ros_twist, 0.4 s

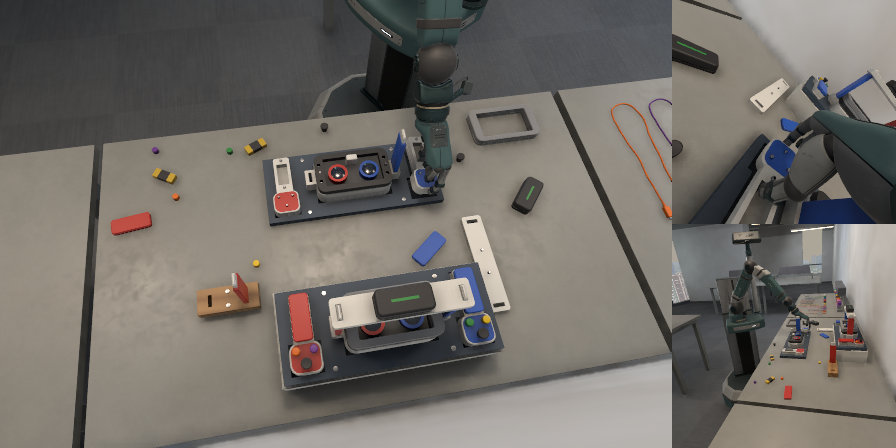R 353 456 56, 7 -2 -100, 49 87 2, 42, tips 15 8 124, 15 85 125, 6 45 63. Base. Camera 806 658 826, -27 -28 -92, -77 64 3

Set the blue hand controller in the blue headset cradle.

twist: {linear: {x: 0.000, y: 0.002, z: -0.019}, angular: {x: 0.03, y: -0.04, z: 0.01}}
gripper: {position: 0.027}
thumb: {thumb_x: 0.000, thumb_y: 0.000, thumb_z: 0.000}
index: {index_x: 0.000, index_y: 0.000, index_z: 0.000}
middle: {middle_x: 0.000, middle_y: 0.000, middle_z: 0.000}
cmd_vel: {linear: {x: 0.000, y: 0.000}, angular: {z: 0.000}}
